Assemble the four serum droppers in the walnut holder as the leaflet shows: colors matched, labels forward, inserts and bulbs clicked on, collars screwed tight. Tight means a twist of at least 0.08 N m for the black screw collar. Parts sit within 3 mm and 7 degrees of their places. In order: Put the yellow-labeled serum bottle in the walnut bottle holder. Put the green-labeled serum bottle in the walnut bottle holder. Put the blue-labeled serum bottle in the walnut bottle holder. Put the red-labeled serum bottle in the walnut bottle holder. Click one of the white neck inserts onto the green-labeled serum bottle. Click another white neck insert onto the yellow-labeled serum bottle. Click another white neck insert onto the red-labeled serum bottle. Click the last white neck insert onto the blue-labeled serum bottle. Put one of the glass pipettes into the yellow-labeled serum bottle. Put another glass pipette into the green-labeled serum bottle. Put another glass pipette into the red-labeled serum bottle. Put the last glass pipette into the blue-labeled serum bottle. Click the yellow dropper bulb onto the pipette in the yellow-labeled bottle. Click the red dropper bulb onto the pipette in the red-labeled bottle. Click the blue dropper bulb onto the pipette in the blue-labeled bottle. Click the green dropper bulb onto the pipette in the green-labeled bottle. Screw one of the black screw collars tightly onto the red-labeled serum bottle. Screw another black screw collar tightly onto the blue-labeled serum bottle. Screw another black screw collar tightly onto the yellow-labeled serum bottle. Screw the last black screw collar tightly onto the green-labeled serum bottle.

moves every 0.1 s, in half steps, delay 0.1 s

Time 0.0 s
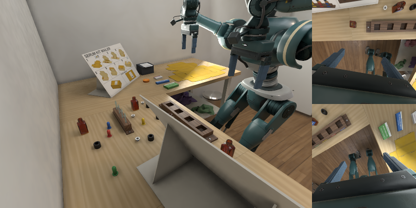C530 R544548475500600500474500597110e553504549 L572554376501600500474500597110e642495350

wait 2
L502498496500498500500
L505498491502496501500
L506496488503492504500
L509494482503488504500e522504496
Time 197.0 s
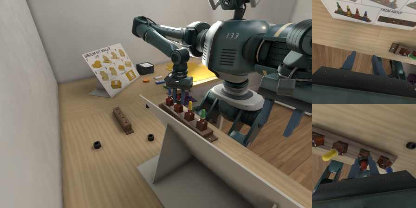C530 R526596419500600500416500555024e482515475 L575570333500600500451500587047e647534322

R498500499498604499500e506488499
R498500499498604499500
R498500499499604502500
R500502500499604502500
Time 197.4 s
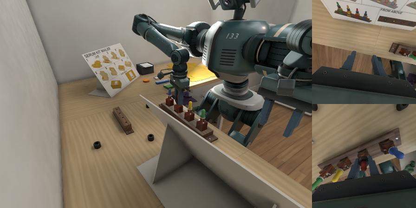C530 R525596419500600500479500598024e482513474 L575570333500600500451500587047e647534322

R500500500497604501500e503490499
R498500499498604499500
R499500497498604499500e504490498
R499502497500604500500
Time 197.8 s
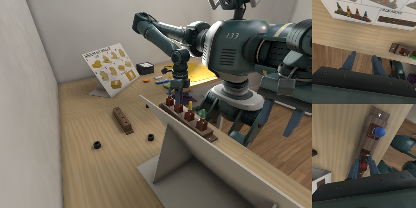C530 R526597419500600500553500585024e483511474 L575570333500600500451500587047e647534322

R498500499500602500500e508484495
R498500499497602501500
R498500499499604502500
R498500499499604502500
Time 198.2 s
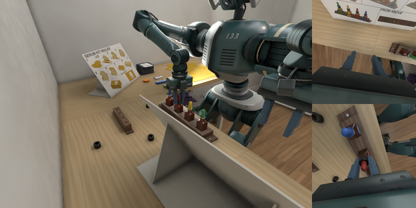C530 R526597419501600500597499523024e484509473 L575570333500600500451500587047e647534322

R498500499499604502500e508484495
R498500499499604502500
R498500499500604500500
R498500499500604500500e509482494
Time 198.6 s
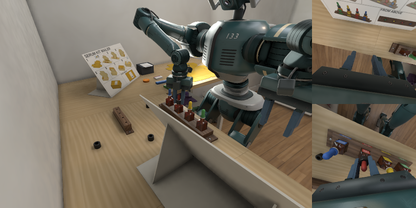C530 R526597419500600500585500448024e485506472 L575570333500600500451500587047e647534322

R498500499499604502500
R500500500499604502500
R500500500499602502500
R498500499498602499500e513480494
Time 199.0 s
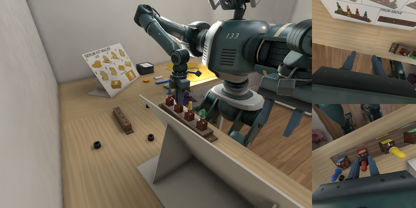C530 R526597419500600500524500403024e487503471 L575570333500600500451500587047e647534322

R498500499498596499500
R498500499500582500510
R498500499499548502500
R501500498499516502500
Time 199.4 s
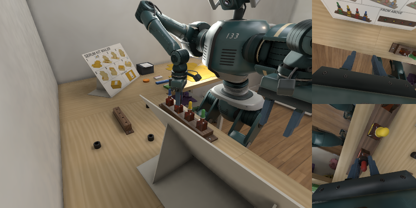C530 R525597419501600500456500410028e489500470 L575570333500600500451500587047e647534322

R502500501500502500500
hold
hold
hold
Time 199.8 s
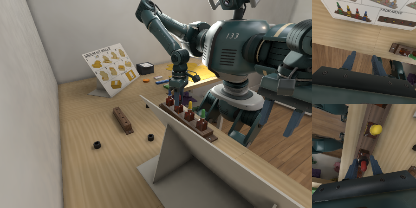C530 R525597419500600500449500414034e489499470 L575570333500600500451500587047e647534322

hold
R500500500500466500500
R500500500500430500500
R500500500500408500500
R500500500501400503500
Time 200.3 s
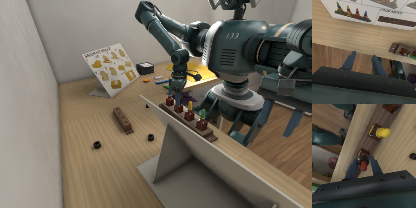C530 R525597419501600500473500404034e488501470 L575570333500600500451500587047e647534322

R500500500501398503500
R500500500502396501500e493512503
R500500500500396500500
R500500500500396500500
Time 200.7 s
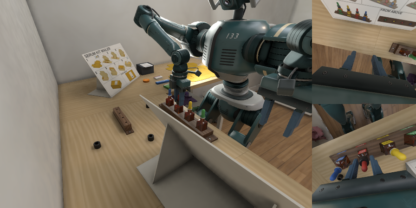C530 R525597419500600500547500412034e486504471 L575570333500600500451500587047e647534322

R500500500500396500500
R500500500500398500500e496508502
R500500500500398500500
R500500500501396503500
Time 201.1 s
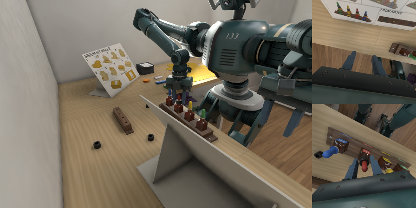C530 R525597419500600500595500469034e485507472 L575570333500600500451500587047e647534322

R500502500499396502500
R500502500500396500500
R500500500502396501500e496506502
R498498499502396501500
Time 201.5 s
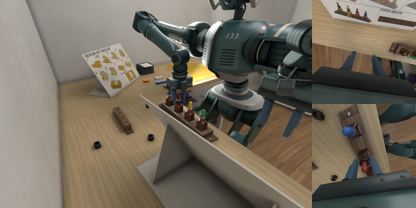C530 R526597419500600500589500545034e483510473 L575570333500600500451500587047e647534322

R500500500502396501500
R499500502500396500500e497506505
R499500502500396500500
R500500500500398500500
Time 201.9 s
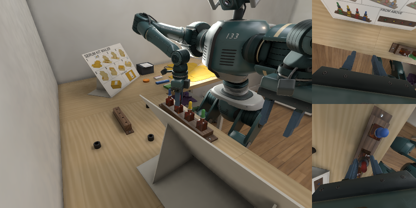C530 R525597419500600500531500595034e483512473 L575570333500600500451500587047e647534322

R500500500500398500500
R500500500502396501500e497506501
R500502500502396501500
R500500500500396500500
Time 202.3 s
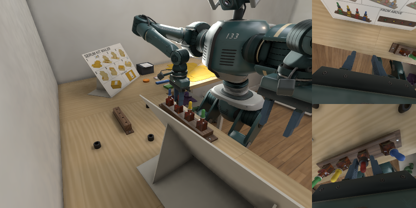C530 R525597419500600500456500590034e482514474 L575570333500600500451500587047e647534322

R500500500500396500500e499504502
R500500500499396502500
R500500500501396503500
R500500500502398501500
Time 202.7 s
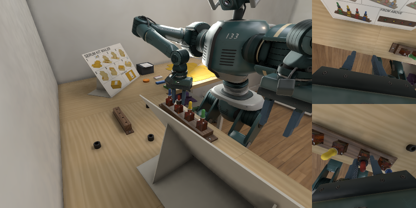C530 R525597419500600500406500533034e482515475 L575570333500600500451500587047e647534322

R500500500502406501500e498504499
R500500500500418500500
R500500500500450500500
hold
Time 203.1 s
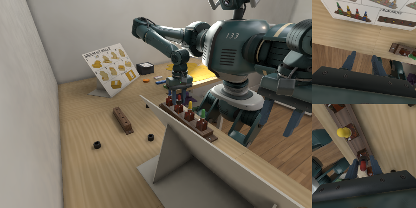C530 R525597419500600500407500464034e481517475 L575570333500600500451500587047e647534322

hold
R500500500500500500480
hold
hold
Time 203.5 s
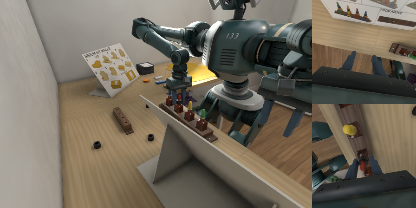C530 R525597419500600500410500457033e481517475 L575570333500600500451500587047e647534322

R500500500
hold
hold
R500500500500534500500
R500500500500568500500e504490498
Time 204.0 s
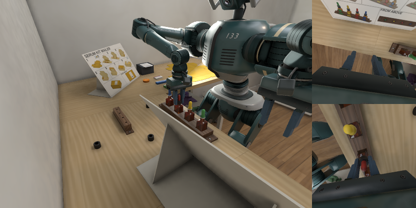C530 R525597419500600500410500457025e481517475 L575570333500600500451500587047e647534322

R500500500500586500500
R498500499500594500500
R498500499498598499500
R498500499497600501500e503490499
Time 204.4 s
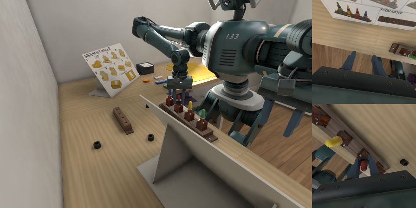C530 R526597419500600501401500516025e482516474 L575570333500600500451500587047e647534321

R498500499499600502500
R498500499500600500500
R498500499500600500500
R498500499499598502500e505486496
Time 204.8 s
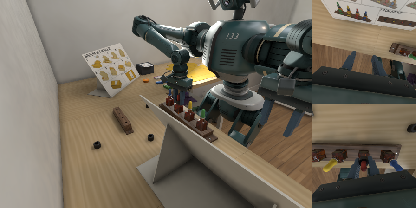C530 R526597419501600500438500579025e482515474 L575570332500600500451500587047e647534322

R498502499499598502500
R498502499499600502500
R498500499500600500500
R498500499498600499500e503490499
